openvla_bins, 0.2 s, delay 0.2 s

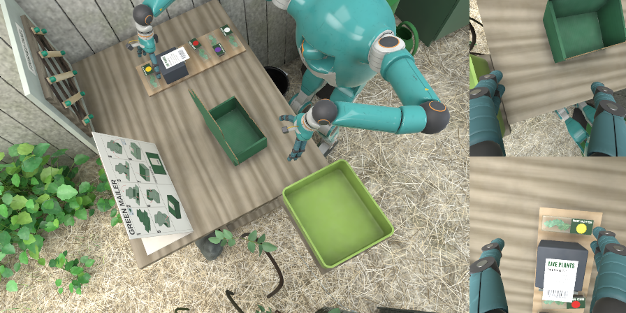R -358 -389 1404, -11 52 84, -56 -73 38, 126, tips 0 -76 145, 12 74 147, -12 74 146. L 187 -66 1173, -31 27 91, -23 -95 20, 126, tips 0 76 145, 12 -74 146, -12 -74 146. Base. Camera 1254, -11 -39 -92

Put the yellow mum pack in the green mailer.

126 127 131 127 129 130 255 128 128 128 128 128 128 128 128 128 128 128 128 128 128 128 255 128 128 128 128 128 128 128 128 128 128 128 128
